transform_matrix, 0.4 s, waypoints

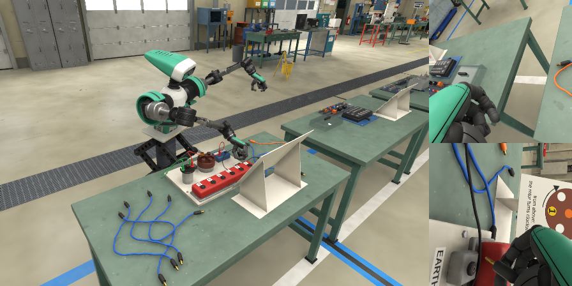R 567 -64 77, 32 -63 -71, 89 45 0, 0, tips 17 41 108, 19 51 109, 6 44 74, -10 40 66, -21 39 59. L 448 457 324, 0 -1 -100, -92 -39 0, 16, tips 18 -25 106, 17 -68 108, 6 -44 74, -10 -40 66, -21 -39 60. Base. Camera 1053 -1311 917, -41 77 -48, 87 49 4
right matrix: -0.320 0.891 0.323 0.567 0.630 0.454 -0.630 -0.064 -0.708 0.002 -0.706 0.077; gripper: 0.000; thumb: 0.017 0.041 0.108; index: 0.019 0.051 0.109; middle: 0.006 0.044 0.074; ring: -0.010 0.040 0.066; little: -0.021 0.039 0.059
left matrix: 0.390 -0.921 0.005 0.448 -0.921 -0.390 -0.011 0.457 0.012 0.000 -1.000 0.324; gripper: 0.016; thumb: 0.018 -0.025 0.106; index: 0.017 -0.068 0.108; middle: 0.006 -0.044 0.074; ring: -0.010 -0.040 0.066; little: -0.021 -0.039 0.060
base: 0.000 0.000 0.000

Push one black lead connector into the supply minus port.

right matrix: -0.332 0.882 0.335 0.568 0.623 0.472 -0.624 -0.064 -0.708 0.001 -0.706 0.075; gripper: 0.001; thumb: 0.020 0.057 0.097; index: 0.023 0.036 0.098; middle: 0.006 0.044 0.071; ring: -0.010 0.040 0.063; little: -0.020 0.039 0.056
left little: -0.021 -0.039 0.059
